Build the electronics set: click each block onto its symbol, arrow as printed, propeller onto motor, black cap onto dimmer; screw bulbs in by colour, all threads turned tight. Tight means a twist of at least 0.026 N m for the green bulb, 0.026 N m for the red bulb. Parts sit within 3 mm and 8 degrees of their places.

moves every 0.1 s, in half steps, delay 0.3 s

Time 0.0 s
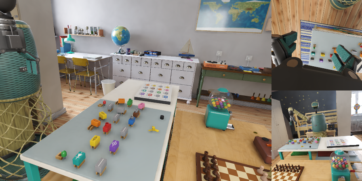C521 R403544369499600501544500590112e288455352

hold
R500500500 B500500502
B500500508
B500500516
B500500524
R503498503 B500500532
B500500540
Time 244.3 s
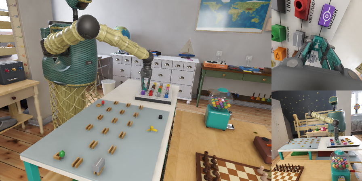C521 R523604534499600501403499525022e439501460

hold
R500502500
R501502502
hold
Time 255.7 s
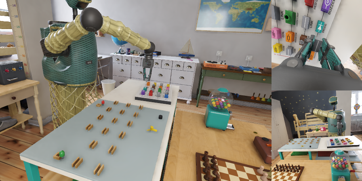C521 R526590549499600500403499525022e445494471

R500504500500498500500
hold
R500500500
hold
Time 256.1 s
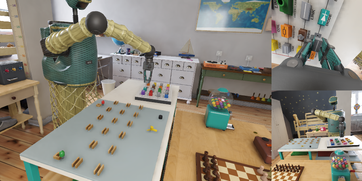C521 R527594553499600500403499525022e447496473

R497498499
hold
hold
hold
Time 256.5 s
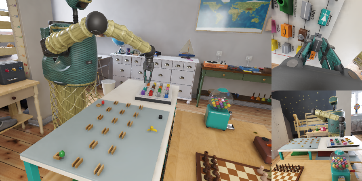C521 R527594553499600500403499524022e447496473

hold
R502514499
R501528497
R501530497
R500524500e503516497
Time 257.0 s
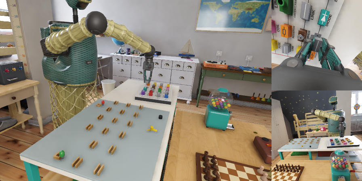C521 R527594552499600500403499524022e447496473

R498522501e503516497
R500524500e504514499
R500530500e507514502
R500536500e506518500
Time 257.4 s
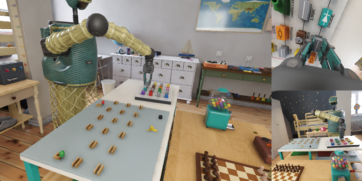C521 R527600552499600500403499524022e448499473

R500536500e507518502
R502546499e509526501
R502548499e509524501
R502544499e505524496
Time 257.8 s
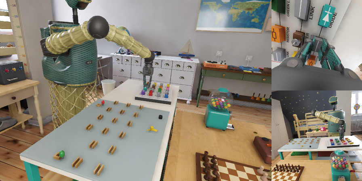C521 R527604552500600500403500524022e450501473

R502530499e503516497
R502514499e503506501
R500512500
hold
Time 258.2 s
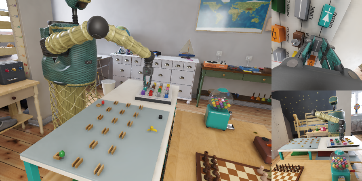C521 R527605552500600500403500524022e450501473

R502510499
hold
hold
R501502497
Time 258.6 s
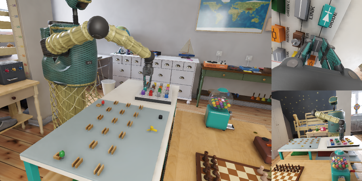C521 R527605552499600500403499524022e449501473

R499496498
hold
hold
hold
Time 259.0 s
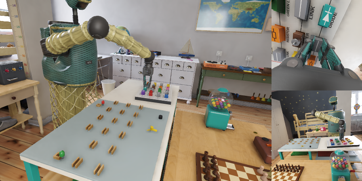C521 R527605552499600500403499524022e449501473

R502496499500502500516
hold
R500498500500500500500
hold
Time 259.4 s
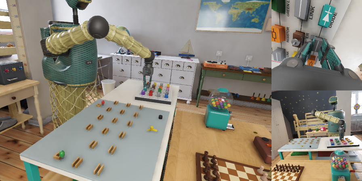C521 R527605552499600500403499524022e449501473

R501502502
R501500502
hold
hold
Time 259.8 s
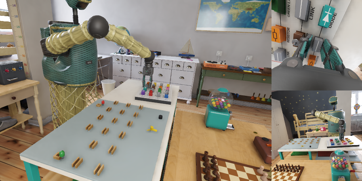C521 R527604552499600500403499525038e449500473

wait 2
R500484500
R499466496e489486493
R498446475500502500500e477476480
R498440446500504500500e465470469
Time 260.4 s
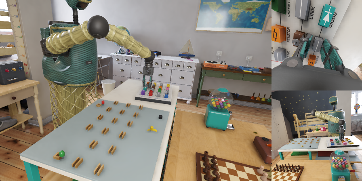C521 R527604552499600500403499525038e449500473

R500452420500508500500e454478454
R499476404500512500500e451494446
R498492394500516500500e452496448
R497498392500518500500e453500450
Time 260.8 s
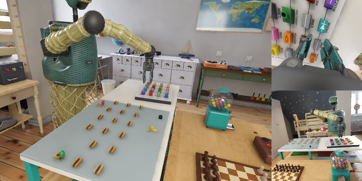C521 R527593544500600500404500527038e444495469

R497500392500518500500e456504453
R497500390498518501500e456506455
R497500392498518501500e455506458
R498500394500520500500e456506461
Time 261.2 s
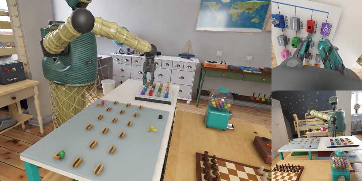C521 R526591521500600500408500538038e434494458

R499500391500520500500e459506465
R497498392500518500500e463508468
R498500394498518501500e463510470
R498500394498518501500e466510473
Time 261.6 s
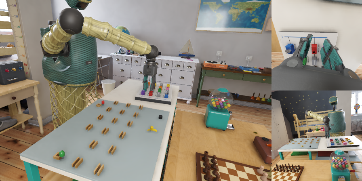C521 R526591498500600501414499551038e424496448

R498500394498518501500e469508476
R498500394499518498500e472510477
R498500394499518498500e472512479
R497500392498520501500e478514482
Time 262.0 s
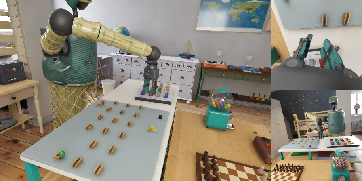C521 R525591474499600500422499563038e416498441

R498500394498520501500e483514485
R500498393499518498500e485514486
R498498394499518498500e488516487
R498500394498518501500e491518490
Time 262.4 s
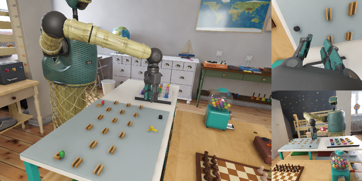C521 R524591450499600500432499573038e410501437

R498502394498518501500e498522492
R499504398498518501500
R498510408497516499500
R498518427497514499500
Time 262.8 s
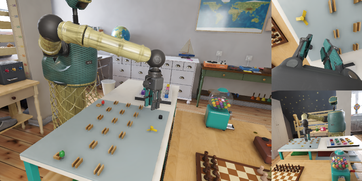C521 R524591424500600501444499583038e407506434

R501522456498510501500
R502520480500506500500
R501512496
hold
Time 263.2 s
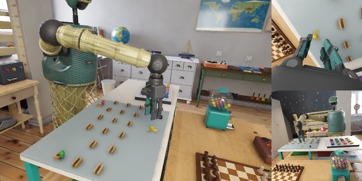C521 R523595408500600500453499588038e409511433

R501498502497500499500
hold
hold
R501500502
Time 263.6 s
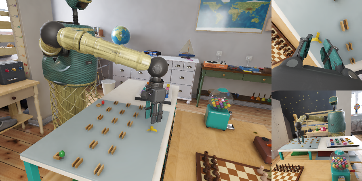C521 R523596407500600500454500589038e409512433

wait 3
R500518500
R500536500501498502500e506524498
R500546500e506528498
R500542500e503526497
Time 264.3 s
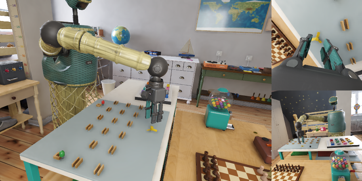C521 R524596407500600500454500589038e409511433

R498530501e501518497
R498518501
R501508502
hold
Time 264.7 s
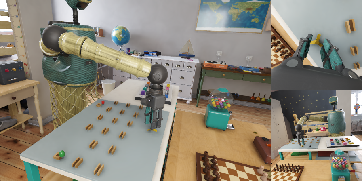C521 R524605407499600500453499588038e410516433

hold
R500498500500500500462
hold
hold
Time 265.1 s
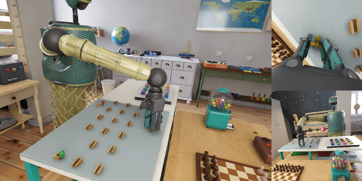C521 R524608407499600500453500588038e411518433

hold
hold
hold
hold
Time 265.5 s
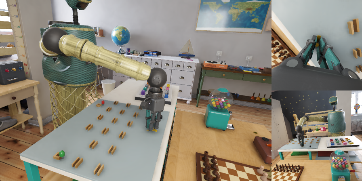C521 R523608407499600500453500588010e411518433

hold
R500482500
R501462502
R503432510
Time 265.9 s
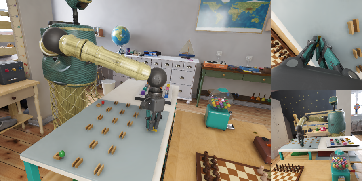C521 R523608407499600500453500588009e411518433

R507412521e494456506
R514412544e497456509
R521428565e507460515
R529456585e519466521
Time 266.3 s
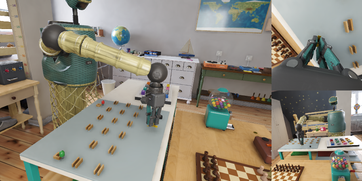C521 R524597408500600500453500588008e409510434

R535480598e527476525
R537494604e531484526
R537498604e531488526
R537500604e536490528
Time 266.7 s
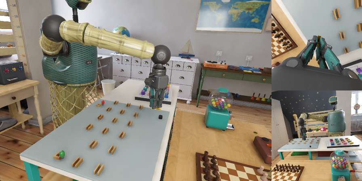C521 R528584420500600500453500588008e411504436

R535500604e537490530
R535500604e540490533
R538498606e543492537
R538500606e544496539
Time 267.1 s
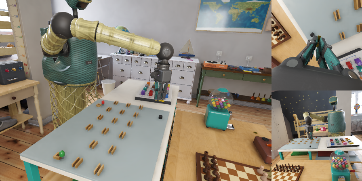C521 R536584443499600500453500588008e419501442

R537500604
R535500602
R535498602e544496545
R535500602e544502545
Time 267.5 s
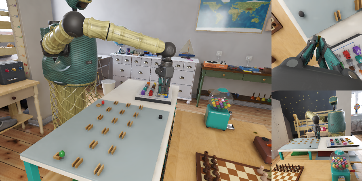C521 R545584468499600500453500588008e431499453

R536504600502498499500e545502549
R531504591e540502546
R526504576e534506540
R516506551
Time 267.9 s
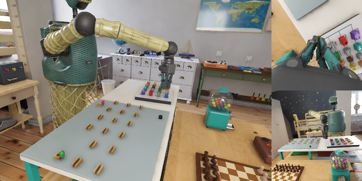C521 R553584491499600500453500588008e441498464

R509510529
R504506511
hold
hold
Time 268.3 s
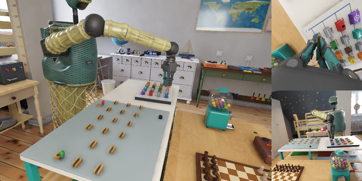C521 R558585504499600500452499588008e446499470

hold
hold
hold
R499500498
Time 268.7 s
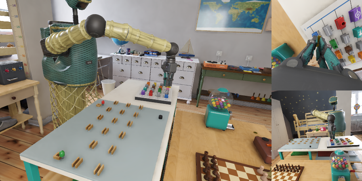C521 R558586506500600501452499588008e447499470

hold
R499500498
hold
hold
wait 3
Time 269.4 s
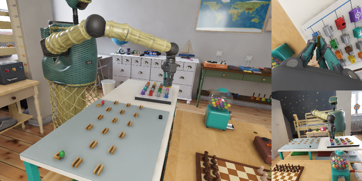C521 R558586505500600501452499588008e447499470

hold
hold
R501498502
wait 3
R501512504
R504526505
R503530503
R500526500499500498500
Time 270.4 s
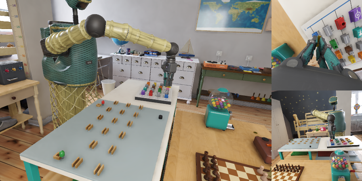C521 R558586505500600501452499588008e447500470

R498522501
R500522500e503518495
R500530500
R501540504
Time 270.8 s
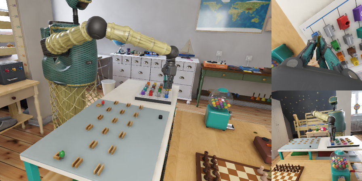C521 R559592506500600500452500588008e448502471

R501538504
R501548504
R501552504
R501548504
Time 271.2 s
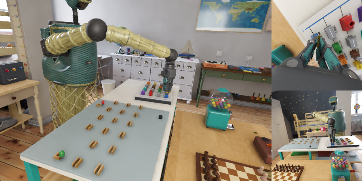C521 R559596506500600500452500588008e449504471

R501532504
R501516504e501510496
R501512504
hold
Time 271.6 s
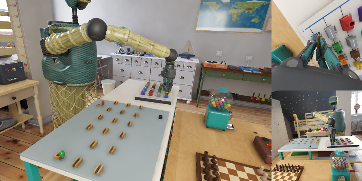C521 R559596506501600500452501588008e449504471

hold
R501502504
R501494502
hold
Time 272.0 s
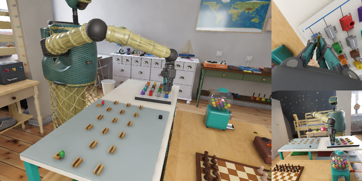C521 R559596506500600500452500588008e449504470

R501496504
hold
hold
R501496502502500499515
hold
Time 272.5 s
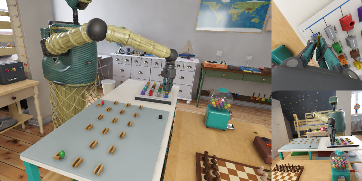C521 R559596506500600500452500588008e448504470

hold
R499496504
hold
hold
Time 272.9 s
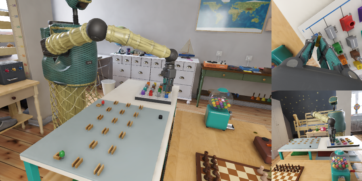C521 R559596505500600500452500588023e448504470

hold
hold
hold
R500484500
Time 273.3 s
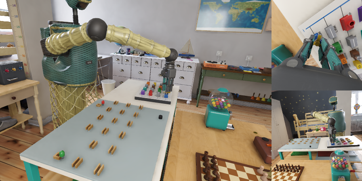C521 R559595506500600501452500588024e448504470

R498470494
R489466464e481484481
R480472431e467490462
R473484408e462496453
R472494404498500501514e460502452
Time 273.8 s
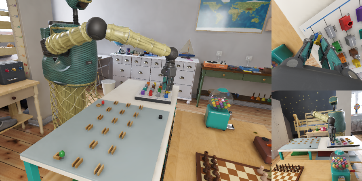C521 R559592505500600501452500588024e448502470

R473498402498500501500
R472500400
R470500398e459508456
R470500398e460510458
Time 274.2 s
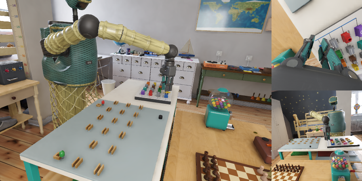C521 R553588488500600500452500588024e439501461

R470502398e463510461
R471500400e464508465
R471504402e467512469
R472510404e472516471
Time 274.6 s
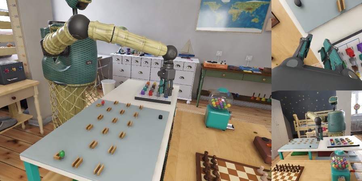C521 R547588466500600500452500588038e431502451

R477524419e478520476
R483532440e486520483
R492532467e495520491
R498524486e499514496
